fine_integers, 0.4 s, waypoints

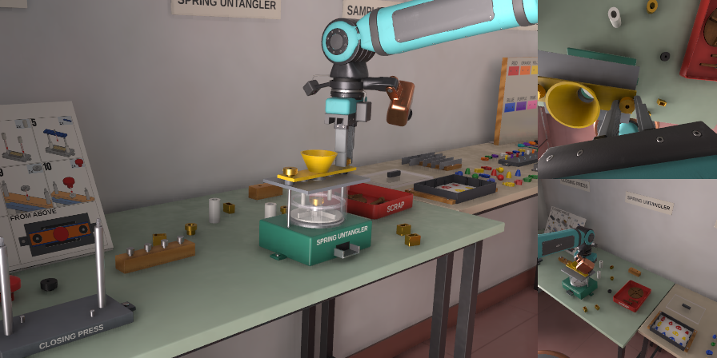R 541 56 166, 0 0 -100, 34 -94 0, 24. Camera -207 982 396, 70 -68 -23, -69 -72 2
54127,5634,16558,-30931,-5436,-4,2389

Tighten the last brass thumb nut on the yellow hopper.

54138,5712,16651,-27867,-14473,18,3889
